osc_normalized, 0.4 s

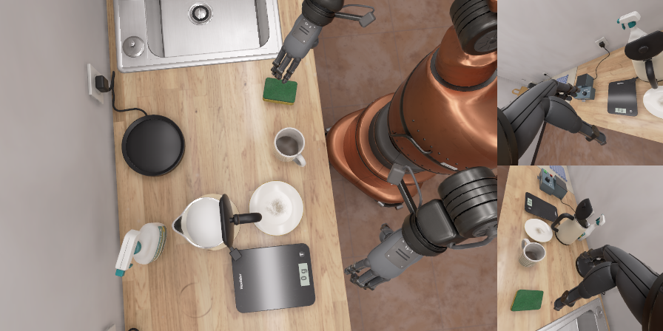R 338 -427 315, 1 2 -100, 100 -2 1, 81, tips 13 -10 103, 18 89 104, 3 90 105, -11 90 102. L 578 -105 432, 0 0 -100, -100 0 0, 81, tips 13 10 103, 18 -89 104, 3 -89 105, -11 -90 102. Camera 667 -303 1086, -11 -8 -99, -63 78 1

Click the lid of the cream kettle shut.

[0.447, 0.269, -0.015, 0.262, -0.181, -0.232, -1.00, 0.000, 0.000, 0.000, 0.000, 0.000, 0.000, 0.000, 0.000, 0.000, 0.000, 0.000, 0.000, 0.000, 0.000, 0.000, 0.000, 0.000, 0.000, -1.00, 0.000, 0.000, 0.000, 0.000, 0.000, 0.000, 0.000, 0.000, 0.000, 0.000, 0.000, 0.000]
